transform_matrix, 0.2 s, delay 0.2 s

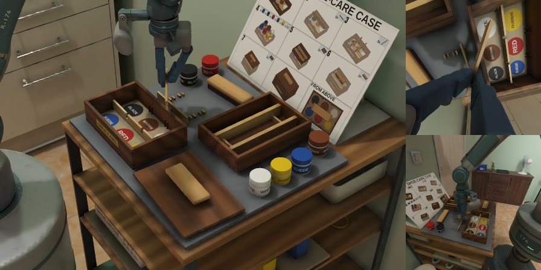R 444 -320 118, 0 1 -100, -11 99 1, 4. Base. Camera -856 -491 1035, 77 5 -64, 7 -100 0
matrix: -0.994 -0.108 0.003 0.444 -0.108 0.994 0.012 -0.320 -0.004 0.012 -1.000 0.118; gripper: 0.004
base: 0.000 0.000 0.000

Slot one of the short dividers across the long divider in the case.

matrix: -0.858 0.514 0.019 0.392 0.514 0.857 0.031 -0.305 0.000 0.036 -0.999 0.117; gripper: 0.000
